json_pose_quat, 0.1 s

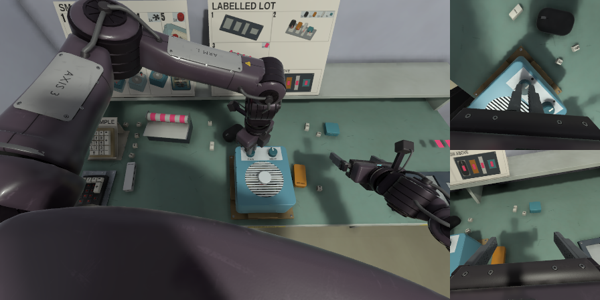R 480 -294 179, 76 12 -65, 15 -99 0, 110. L 461 11 140, 0 0 -100, 83 -55 0, 12. Base. Camera 120 14 702, 49 12 -86, 24 -97 0
{"right": {"position": [0.480, -0.294, 0.179], "rotation": [0.033, -0.904, -0.068, -0.420], "gripper": 0.110}, "left": {"position": [0.461, 0.011, 0.140], "rotation": [0.002, -0.880, -0.474, -0.001], "gripper": 0.012}, "base": [0.000, 0.000, 0.000]}

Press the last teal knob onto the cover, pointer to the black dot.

{"right": {"position": [0.479, -0.294, 0.179]}, "left": {"position": [0.461, 0.011, 0.133], "rotation": [0.002, -0.881, -0.474, -0.001]}}
